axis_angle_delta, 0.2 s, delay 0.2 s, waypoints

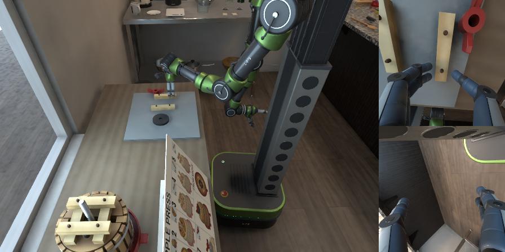R -73 -236 588, -75 -13 -64, 65 -7 -75, 126, tips 0 -75 146, 12 74 147, -12 74 147. L 502 -153 831, 1 0 -100, 15 -99 0, 36, tips 0 27 145, 12 -26 146, -12 -26 147. Base. Camera 310 998 1604, 6 -74 -67, -100 -7 0

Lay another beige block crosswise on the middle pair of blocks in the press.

right position: 0.0 0.0 0.0; rotation: 0.75 -0.65 0.13 0.2; thumb: 0.0 0.0 0.0; index: 0.0 0.0 0.0; middle: 0.0 0.0 0.0
left position: -0.1 0.0 -2.1; rotation: 0.37 0.39 0.84 0.2; gripper: 3.7; index: 0.0 -0.1 0.0; middle: 0.0 -0.1 0.0
base: 0.0 -0.1 0.0
